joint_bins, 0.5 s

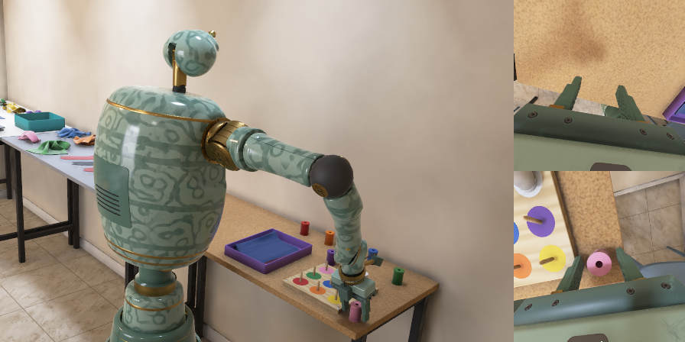R joints 41 96 -89 109 60 -25 44, 292 -518 8, 32 0 -95, 0 -100 0, 56. L joints 50 67 -49 119 114 -117 -90, 395 332 156, 1 -1 -100, 10 -100 1, 60. Torso joints 350. Base. Camera -836 -1204 754, 69 67 -28, 71 -70 8

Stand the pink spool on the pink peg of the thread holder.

128 127 129 126 132 129 123 119 128 128 128 128 128 128 128 139 128 128 128 128
